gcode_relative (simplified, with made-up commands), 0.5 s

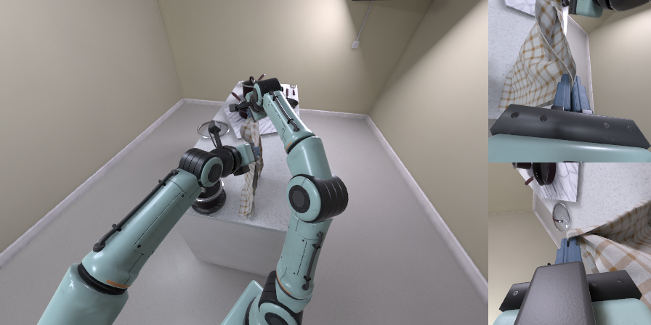R 405 -547 1303, 61 -45 -66, -67 15 -73, 2. L 244 -370 1296, 11 -89 -44, -76 -36 54, 7. Camera 10 -61 1623, 48 -54 -69, -75 -67 0

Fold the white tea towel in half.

T1 G91 G1 X-61.0 Y-40.9 Z-24.6 A-1.6 B8.4 C4.4 S0.0
T2 G91 G1 X-45.4 Y-27.8 Z-23.8 A0.1 B3.5 C-7.9 S5.5
